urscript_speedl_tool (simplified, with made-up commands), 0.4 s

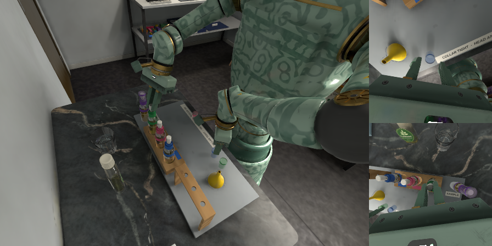R -88 432 470, -25 93 -28, -75 0 66, 15. L 149 533 383, 0 100 0, 19 0 98, 45. Base. Camera 607, 4 74 67, 100 -6 0

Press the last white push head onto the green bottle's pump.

right: speedl(in_tool([0.000, 0.000, 0.000, 0.00, 0.00, 0.00]), a=5)
right: rq_move(237)
left: speedl(in_tool([0.000, 0.000, 0.000, 0.00, 0.00, 0.00]), a=5)
left: rq_move(151)
set_base([0.000, 0.000, 0.000])
